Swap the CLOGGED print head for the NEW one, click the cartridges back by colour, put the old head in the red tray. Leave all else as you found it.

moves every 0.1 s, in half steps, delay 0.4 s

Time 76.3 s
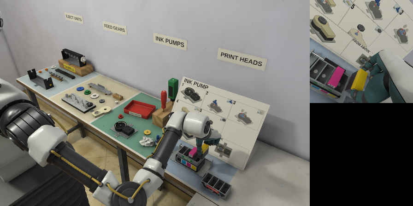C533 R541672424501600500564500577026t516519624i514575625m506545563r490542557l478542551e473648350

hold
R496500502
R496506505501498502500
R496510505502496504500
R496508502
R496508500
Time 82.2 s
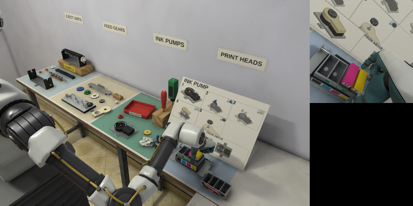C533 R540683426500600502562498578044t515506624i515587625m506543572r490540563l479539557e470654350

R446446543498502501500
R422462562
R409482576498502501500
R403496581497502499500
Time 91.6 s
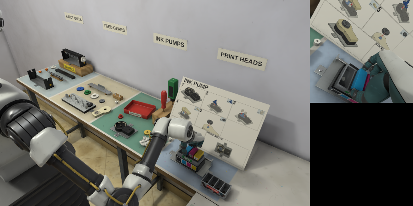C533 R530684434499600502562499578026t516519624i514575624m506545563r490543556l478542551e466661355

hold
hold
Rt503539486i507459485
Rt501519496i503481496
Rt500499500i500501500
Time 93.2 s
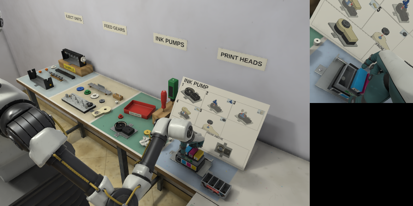C533 R530683433499600502562499578045t515506624i515588625m506544571r490540561l478540556e467660355

R418476562r500501501
R406492571r500501501
R404500572497502499500
R414516564
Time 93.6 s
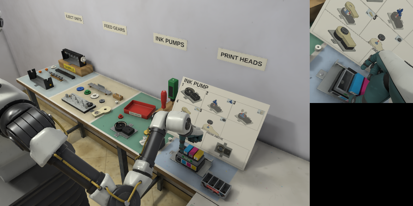C533 R526674437499600501563500578043t515507624i515586626m506544574r490539565l479539559e467662361

R425536556
R448548535
R473546517
R491530505
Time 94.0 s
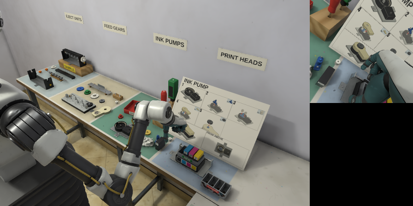C533 R508673450499600501564500577043t515507624i515586626m506544574r490540566l479539560e452676386

hold
hold
hold
R496506500
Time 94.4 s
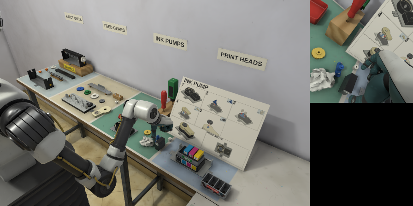C533 R499682456499600500564501577043t515507624i515586626m506544574r490540566l479539560e440682392

R497518499499502498500
R497528499
R497530499
R497526499502500499500
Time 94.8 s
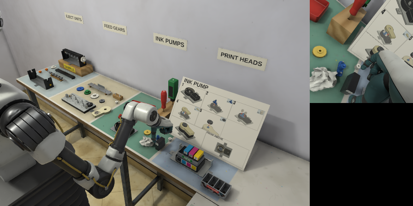C533 R499683456499600500564500577043t515507624i515586626m506544574r490540566l479539560e440682392

R497518499
R497508499
hold
hold
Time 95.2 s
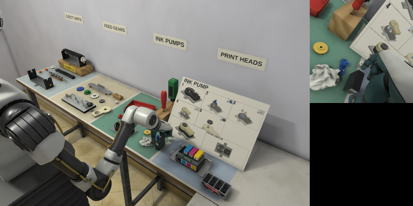C533 R499690456500600500564500577043t515507624i515586626m506544574r490540566l479539560e437683390

Rt500506500i500495500
Rt500512500i500489500
Ri500489500
Rt500510500i500488500
Rt500498500i500498500
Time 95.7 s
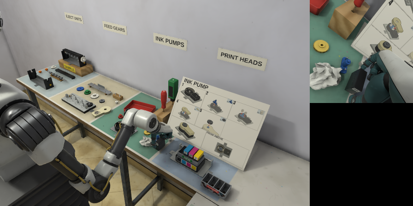C533 R499691455500600500564500577042t515507624i515586626m506544574r490540566l479539560e436684389

Rt501514497i502483496m500500498r500500499l500500499
Rt503531491i505468489m500500497r500500497l501500497
Rt504544484i506459482m500500497
Ri505460483m500500497r500500497
R498484501t505545483i504458482m500500497r500500497l501500497
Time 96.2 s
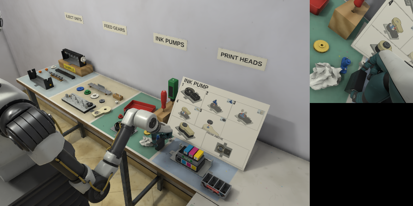C533 R499691455500600500564500577029t515516625i515576626m506544574r490540566l479539560e436684389

R498468501m500500497
R498440501m500500497r500500497
R501418497m500500497r500500497l500500498
R519408485
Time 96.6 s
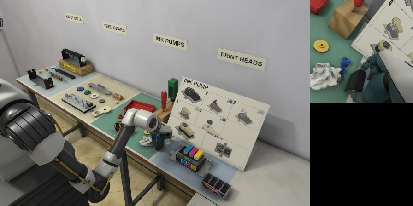C533 R499691455500600500564500577026t514518624i516574625m506544570r490540563l479539557e436684389

R541416467m500500497r499501497l500500498
R567442448
R583470435
R587494433500498500500t506543483m500501498r500501499l500501499
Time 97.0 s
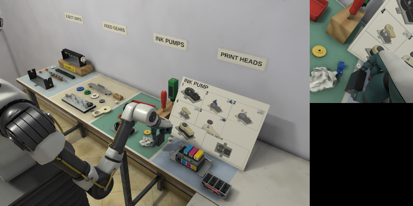C533 R500679455500600500564499577026t515518624i516574625m507544567r491540559l479539554e444680392

R579506440
R553516460
R529520478r500502499l500501499
R508516494
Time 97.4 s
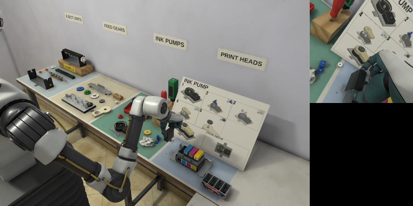C533 R514670445500600500564500577026t515518624i516574625m507544564r490541557l479539552e463668372

hold
hold
hold
hold
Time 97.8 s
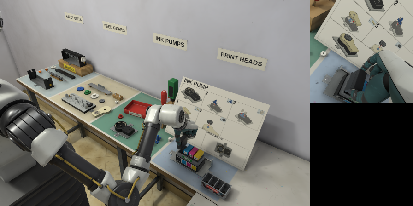C533 R524673438500600500563500577026t515519624i516575625m507545563r490542556l478541551e467663363

R501500497
R503502496498502501500
R505506497
R502506499
R500508500
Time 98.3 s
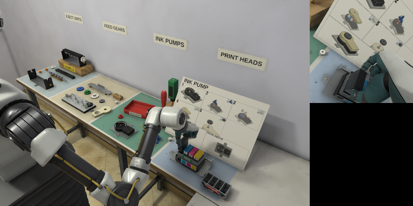C533 R525675438500600500564500577026t515519624i516575625m507545563r490543556l478541551e466663362

R497508499
R497510499
R497510499
R498508501
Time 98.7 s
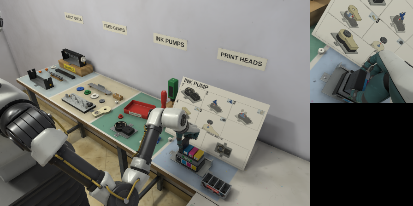C533 R526677437500600499564501577026t515519624i516575625m507545563r490543556l478541551e466663362

R498508501
R498508501
R498510501
R498510501
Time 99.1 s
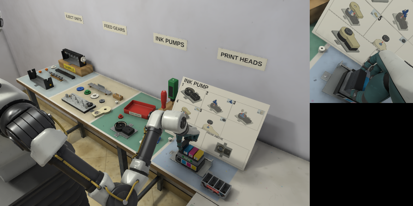C533 R526679437500600499564501577026t516519624i516575625m507545563r490543556l478541551e465664362

R497510499
R497510499
R497510499
R497510499
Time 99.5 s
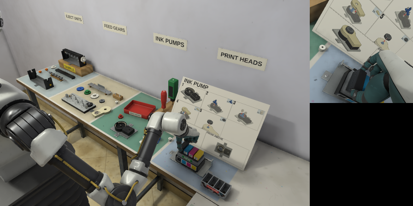C533 R526682437500600499564501577026t516519624i516575625m507545563r490543556l478541551e464665362

R497514499
R498518501
R498522501
R500526500
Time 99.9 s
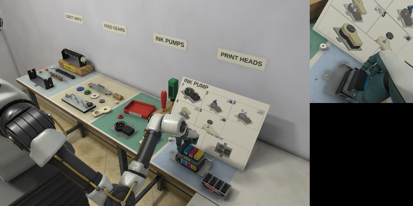C533 R526683437500600500564500577026t516519624i516575625m507545563r490543556l478541551e463666362

R500532500
R500536500
R500540500
R502500504500500500500
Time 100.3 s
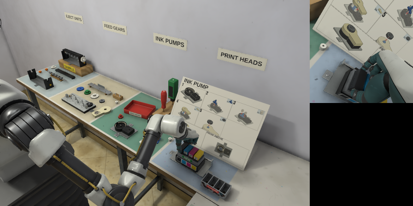C533 R525683437501600500564499577026t516519624i516575625m507545563r490543556l478541551e463666362

hold
hold
hold
hold
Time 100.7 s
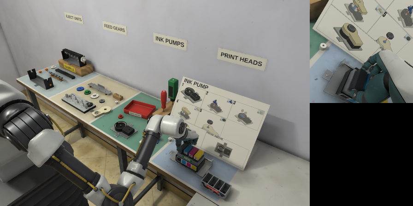C533 R525683437501600500564499577026t516519624i516575625m507545563r490543556l478541551e463666362

R502502504
hold
R502496504
R502490504
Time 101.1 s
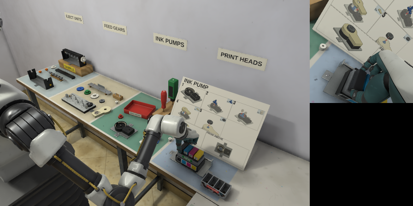C533 R526683438501600500564499577026t516518624i516574625m507545563r490543556l478541551e463666362

hold
R501490502
hold
hold
R498496501500500500500
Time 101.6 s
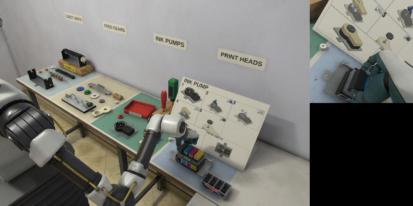C533 R526683438501600500564500577026t517518624i516574625m507545563r490543556l478541551e463666362

hold
R498496501
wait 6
Rt501524495i502477494
Rt499500500i500499500
Rt500498500i500502500
Rt500497500i500504500
Rt500490499i500511500m500499503r500499502l500499501
Rt500484499i500517500m500499507r500497503l501498505
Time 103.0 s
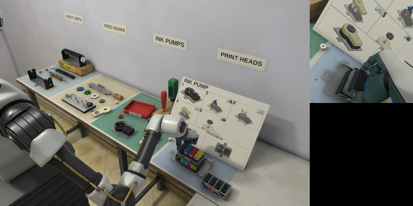C533 R526683438501600500564499577028t516517624i516574625m507545563r490543556l478541551e463666362

Rt499489500i499510500m500498507r500498506l500499504
Rt499496501m500499507r500499504l500499503
Rt499502501m500500505l500500502
Rr500501504
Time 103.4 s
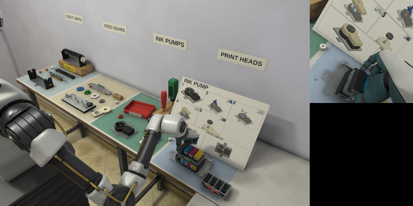C533 R526683438501600500564499577043t516507624i516586625m507544566r490542557l478540552e463666362

R498486501m500501502l501500502
R498466501
R504440498r500500502l500500502
R508416494r500499501l500500502
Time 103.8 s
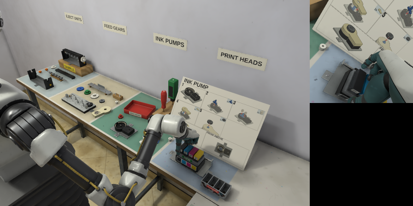C533 R526683438501600500564500577048t515503624i515589625m507543573r490541562l478539556e463666362

R524412476
R545428453
R563456432
R575476424
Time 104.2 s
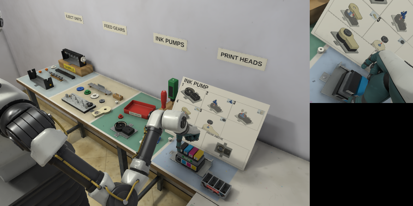C533 R527673437501600500564499577048t515504625i515589625m506544574r490541566l478539558e467662362

R579490419
R581494418
R581496418
R581496418
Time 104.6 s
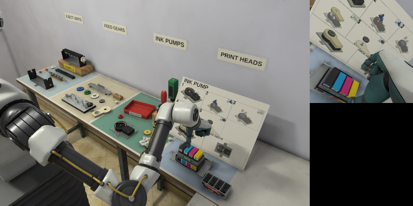C533 R536664428501600500564500577048t515504625i515589625m506544574r490540566l479539559e474650354

R578496422
R573496425
R560498438
R542496455
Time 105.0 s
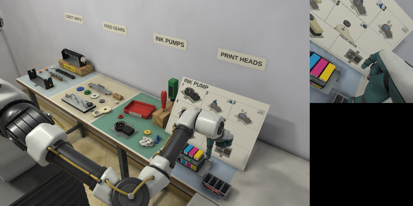C533 R555664410500600500564500577048t515504625i515589625m506544574r490540566l479539559e478636345

R523498474
R509496486
hold
hold
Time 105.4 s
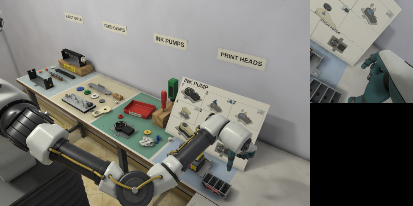C533 R568664398500600501564499577048t515504625i515589625m506544574r490540566l479539559e481635352

R496496500500500500500
hold
hold
B500501500
B496508499
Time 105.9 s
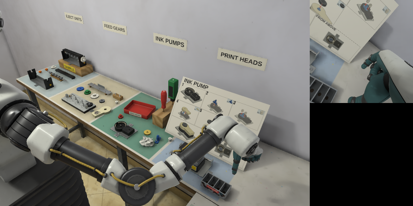C533 R570664396500600500564500577048t515504625i515589625m506544574r490540566l479539559e482635353

B490520498
B484530497
B482534496
B485529497
B492517498
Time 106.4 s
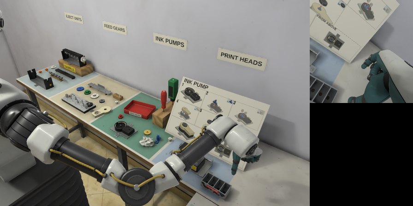C533 R569665396500600500564500577048t515504625i515589625m506544574r490540566l479539559e480635354

hold
hold
hold
hold
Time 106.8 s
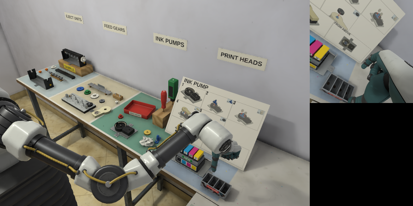C533 R551662397502600500565499576048t515504625i515589625m506544574r490540566l479539559e465634354

hold
hold
hold
hold
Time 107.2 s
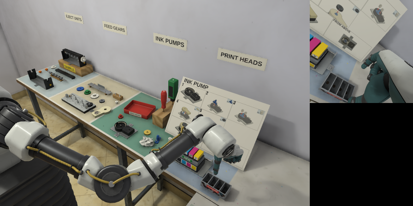C533 R555665397500600500565500576048t515504625i515589625m506544574r490540566l479539559e464635356

hold
hold
R496498500
R494508501
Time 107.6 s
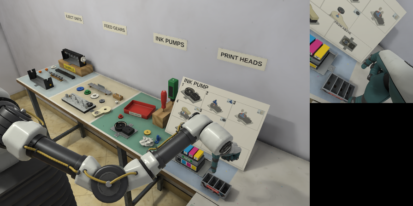C533 R553663397501600500565500576048t515504625i515589625m506544574r490540566l479539559e464635356

R496524500
R496546500
R496564497
R495574498
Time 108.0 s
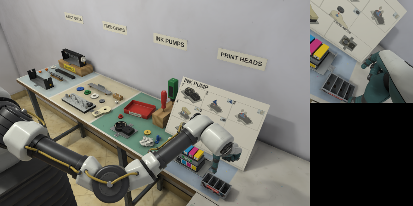C533 R553664397500600500565500576048t515504625i515589625m506544574r490540566l479539559e464635356

R495568498500500500500
R496554500
R497534499
R496516500
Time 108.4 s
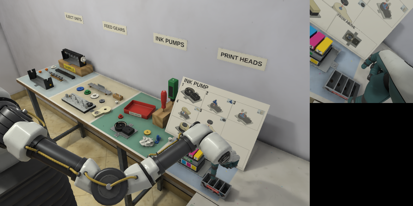C533 R553676397500600500565500576048t515504625i515589625m506544574r490540566l479539559e462639355

R496504500
hold
hold
hold
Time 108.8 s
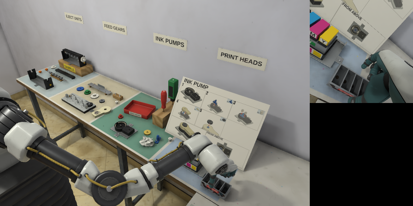C533 R553685397500600500565500576048t515504625i515589625m506544574r490540566l479539559e461642357

hold
hold
R496494500
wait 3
R497506499
R497516499
R496526500
R496530500
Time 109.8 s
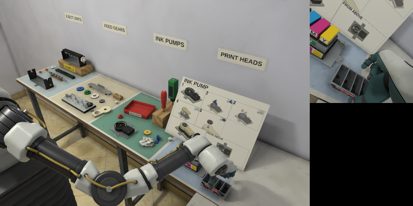C533 R553685397500600500565500576048t515504625i515589625m506544574r490540566l479539559e461642357

R496526500
R497516499
R497506499
hold
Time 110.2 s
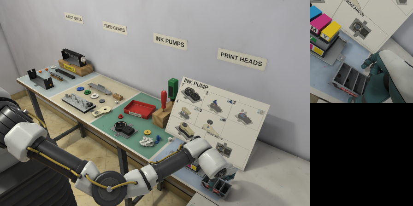C533 R553690397500600500565500576048t515504625i515589625m506544574r490540566l479539559e461644358

R496496500
hold
hold
Rt500511500i500488500
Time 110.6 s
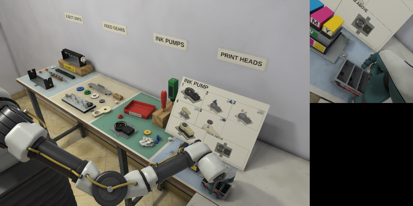C533 R553693397500600500565500576048t515504625i515589625m506544574r490540566l479539559e461645359

hold
Rt500510500i500488500
Rt500499500i500499500
Rt501514498i502484498m500500499r500500499l500500499
Rt502532493i504468492m500500497r500500497l500500497
Rt504545486i506457484l501500497
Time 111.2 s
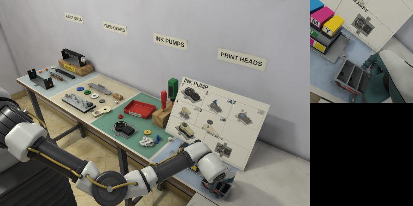C533 R553693397500600500565500576035t515512625i515580625m506544574r490540566l479539559e461645359

Rm500500497r500500497
R496488500t504546484i506455482m500500497r500500497l501501498
R496474500m500500497l500501498
R496448500m500500497r500500497l500500498
R496420500t504544485m500500497r500500497l500500498
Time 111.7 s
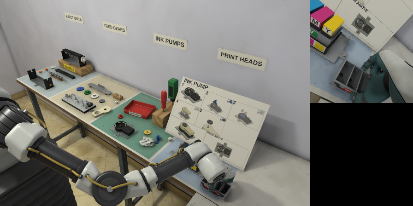C533 R553693397500600500565500576032t515514624i514578625m507544571r491540563l479539556e461645359

R489396506500498500500
R476386515500494500500t504543485i506453481m500500497r499501498l500501498
R453398532500492500500
R429430549500490500500
